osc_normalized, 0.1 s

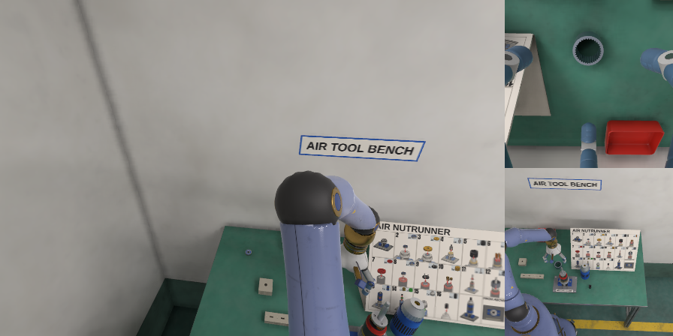R 363 -272 132, 1 -1 -100, 80 60 0, 107, tips 0 -64 147, 52 30 147, -53 31 147. Base. Camera 27 126 790, 83 -25 -51, -28 -96 0

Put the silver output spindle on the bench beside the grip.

[-0.019, 0.000, 0.140, 0.000, 0.000, 0.000, -0.25, 0.000, 0.019, 0.001, -0.021, -0.012, 0.001, 0.019, -0.004, 0.001, 0.000, 0.000, 0.000]
